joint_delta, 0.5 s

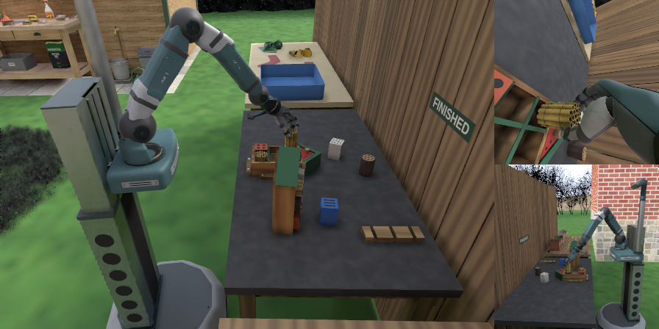R joints -24 30 114 -11 -45, 604 223 973, 44 -28 -85, 53 85 0, 46, tips 15 16 124, 21 78 125, 4 77 125. Torso joints 668. Base. Camera 334 -942 1599, 6 83 -55, 100 -9 -3

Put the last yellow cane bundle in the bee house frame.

R502549498453498485t500508499i500495500m500498500 B500500500
